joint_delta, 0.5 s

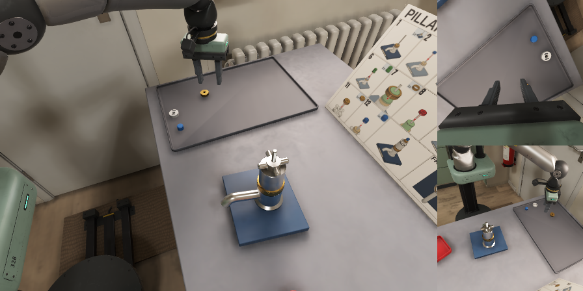R joints -11 56 31 60 -27 70 -20, 650 287 125, 1 0 -100, -85 53 0, 44. Torso joints 482. Base. Camera 527 -292 530, 13 63 -76, 95 -31 -9

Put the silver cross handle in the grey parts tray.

R599414473579549499609500 B500500500
